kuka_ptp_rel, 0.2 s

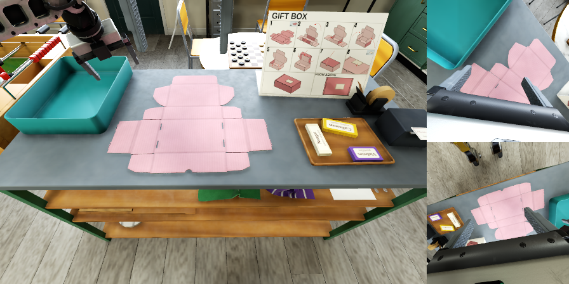R joints 119 4 -90 77 -62 98 -102, 401 46 1221, 0 0 -100, 5 100 0, 110. L joints 92 39 -92 64 -97 72 55, 635 287 1046, 35 0 -94, 44 -88 17, 110. Torso joints 480. Base. Head 0 52. Camera 115 0 1346, 62 0 -78, 0 -100 0

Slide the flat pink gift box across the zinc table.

R: PTP_REL {A1 1.78, A2 -0.02, A3 -2.45, A4 0.02, A5 2.14, A6 -1.61, A7 21.77}
L: PTP_REL {A1 -1.10, A2 0.02, A3 -0.24, A4 0.10, A5 -0.47, A6 -1.18, A7 0.27}
L: GRIP(78.4)
